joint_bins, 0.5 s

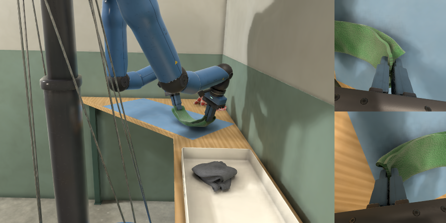R joints -35 27 68 17 -92 9, 472 143 865, -14 26 -96, -44 85 30, 7. L joints 35 -7 111 23 -105 -1, 377 324 865, 18 -32 -93, -43 82 -37, 12. Torso joints 730. Base. Camera 19 -987 1241, 22 94 -28, 98 -22 2

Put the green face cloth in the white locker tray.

147 98 210 119 80 138 19 86 117 174 125 118 163 18 128 128 128 128
